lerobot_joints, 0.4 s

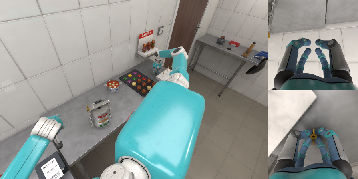R joints 41 90 -81 55 121 -59 -18, 314 -748 13, 0 -1 -100, 96 -27 0, 15, tips 0 -14 124, 15 0 124, 0 15 124, -13 0 124. L joints 66 76 -51 132 68 -67 5, 460 220 257, 59 -28 -76, -18 87 -46, 20, tips 0 17 123, 16 0 123, 0 -16 123, -16 0 123. Torso joints 539. Base. Camera -18 346 863, 32 -63 -70, -86 -51 6
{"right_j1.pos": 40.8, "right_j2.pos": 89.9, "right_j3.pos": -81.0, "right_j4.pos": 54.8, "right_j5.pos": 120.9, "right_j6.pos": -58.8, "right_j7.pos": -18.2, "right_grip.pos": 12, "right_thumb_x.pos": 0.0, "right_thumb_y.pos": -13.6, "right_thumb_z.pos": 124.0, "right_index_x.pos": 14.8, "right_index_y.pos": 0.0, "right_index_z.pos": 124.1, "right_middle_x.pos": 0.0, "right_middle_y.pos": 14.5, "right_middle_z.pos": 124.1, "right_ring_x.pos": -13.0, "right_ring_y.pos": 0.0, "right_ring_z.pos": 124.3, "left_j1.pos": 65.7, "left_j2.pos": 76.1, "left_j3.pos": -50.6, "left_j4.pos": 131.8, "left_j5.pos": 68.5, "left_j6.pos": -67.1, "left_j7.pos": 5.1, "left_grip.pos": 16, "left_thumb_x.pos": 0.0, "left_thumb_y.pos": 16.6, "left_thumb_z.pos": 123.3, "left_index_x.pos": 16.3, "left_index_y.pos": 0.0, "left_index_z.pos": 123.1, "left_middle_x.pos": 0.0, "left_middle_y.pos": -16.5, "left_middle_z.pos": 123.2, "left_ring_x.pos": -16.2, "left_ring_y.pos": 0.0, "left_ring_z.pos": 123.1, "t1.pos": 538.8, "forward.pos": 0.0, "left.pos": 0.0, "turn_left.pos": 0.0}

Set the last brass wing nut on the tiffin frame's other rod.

{"right_j1.pos": 41.5, "right_j2.pos": 91.5, "right_j3.pos": -80.4, "right_j4.pos": 56.1, "right_j5.pos": 120.8, "right_j6.pos": -60.3, "right_j7.pos": -17.9, "right_grip.pos": 0, "right_thumb_x.pos": 0.0, "right_thumb_y.pos": -5.5, "right_thumb_z.pos": 119.9, "right_index_x.pos": 3.6, "right_index_y.pos": 0.0, "right_index_z.pos": 118.5, "right_middle_x.pos": 0.0, "right_middle_y.pos": 2.7, "right_middle_z.pos": 117.6, "right_ring_x.pos": -3.6, "right_ring_y.pos": 0.0, "right_ring_z.pos": 118.7, "left_j1.pos": 65.6, "left_j2.pos": 76.2, "left_j3.pos": -50.6, "left_j4.pos": 131.9, "left_j5.pos": 68.5, "left_j6.pos": -67.0, "left_j7.pos": 5.1, "left_grip.pos": 15, "left_thumb_x.pos": 0.0, "left_thumb_y.pos": 16.6, "left_thumb_z.pos": 123.3, "left_index_x.pos": 16.2, "left_index_y.pos": 0.0, "left_index_z.pos": 123.6, "left_middle_x.pos": 0.0, "left_middle_y.pos": -16.2, "left_middle_z.pos": 123.5, "left_ring_x.pos": -16.4, "left_ring_y.pos": 0.0, "left_ring_z.pos": 123.5, "t1.pos": 538.8, "forward.pos": -0.1, "left.pos": 0.0, "turn_left.pos": 0.0}
